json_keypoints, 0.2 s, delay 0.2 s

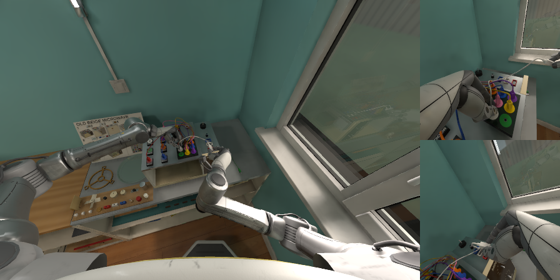R 526 -11 1115, 75 44 -50, 50 -86 0, 1, tips 17 38 134, 17 62 135, 7 48 68, -11 47 61. L 608 166 1051, -22 -44 -87, -86 50 -3, 0, tips 17 -40 134, 18 -57 136, 6 -47 78, -11 -44 69. Base. Head 0 49. Camera 131 1 1636, 66 0 -75, 0 -100 0
{"right": {"points": [435.7, -63.1, 1175.2, 520.4, -1.8, 1115.3, 530.9, -19.7, 1115.4], "thumb": [16.6, 38.4, 134.1], "index": [17.3, 62.3, 134.8], "middle": [7.3, 48.3, 68.5], "ring": [-11.1, 46.6, 61.3]}, "left": {"points": [634.3, 218.6, 1156.2, 599.4, 171.4, 1051.0, 616.7, 161.4, 1051.7], "thumb": [16.8, -39.8, 134.4], "index": [18.1, -56.7, 135.5], "middle": [6.4, -47.2, 78.0], "ring": [-10.7, -44.1, 68.9]}, "base": [0.0, 0.0, 0.000], "head": [0.001, 0.850]}

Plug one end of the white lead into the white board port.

{"right": {"points": [436.6, -62.8, 1174.8, 521.4, -1.8, 1114.9, 531.6, -19.1, 1115.0], "thumb": [13.5, 46.3, 131.5], "index": [18.3, 55.6, 132.7], "middle": [7.1, 48.5, 68.1], "ring": [-11.1, 46.6, 61.4]}, "left": {"points": [634.8, 219.5, 1154.1, 594.9, 175.5, 1048.7, 621.9, 159.7, 1049.7], "thumb": [15.3, -28.3, 134.4], "index": [16.9, -72.9, 135.5], "middle": [6.4, -47.2, 79.6], "ring": [-10.7, -43.1, 70.4]}, "head": [-0.001, 0.850]}
